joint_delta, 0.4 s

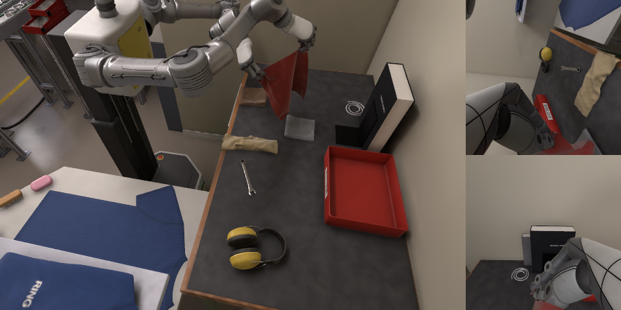R joints 97 38 -72 92 61 -68 110, 767 63 1304, 15 52 -84, 96 -29 0, 0, tips 17 45 135, 27 51 135, 7 54 137, -11 49 130. L joints 64 49 -56 131 46 -64 -5, 613 26 1166, 65 3 -76, -5 100 -1, 0, tips 17 -40 135, 18 -55 136, 7 -52 136, -11 -51 131. Torso joints 804. Base. Camera 689 -902 1820, -12 61 -78, 98 19 -1

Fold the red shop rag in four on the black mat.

R546442466442522405515500t503526489i493487495m499490495r500500499 L544543533516659477544500t503473489i502517494m499509495r500500500 B500500500
